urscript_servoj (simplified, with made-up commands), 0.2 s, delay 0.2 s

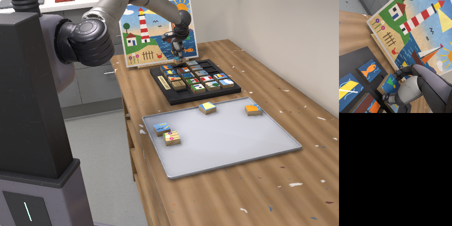R joints 112 -5 -34 69 -98 45 83, 625 -250 67, -3 -13 -99, 85 52 -9, 39, tips 13 13 105, 20 65 105, 5 65 105, -8 36 47. Torso joints 749. Base. Camera -721 -599 610, 83 25 -51, 26 -96 -5
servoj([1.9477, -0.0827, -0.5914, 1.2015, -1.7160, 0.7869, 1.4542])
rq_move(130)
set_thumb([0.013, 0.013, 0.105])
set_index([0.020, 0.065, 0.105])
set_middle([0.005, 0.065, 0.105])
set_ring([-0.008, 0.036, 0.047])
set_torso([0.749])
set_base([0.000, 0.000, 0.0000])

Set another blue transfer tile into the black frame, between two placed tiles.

servoj([1.9026, -0.0695, -0.5729, 1.1821, -1.6897, 0.7584, 1.4233])
rq_move(178)
set_thumb([0.014, 0.026, 0.103])
set_index([0.019, 0.057, 0.104])
set_middle([0.005, 0.059, 0.104])
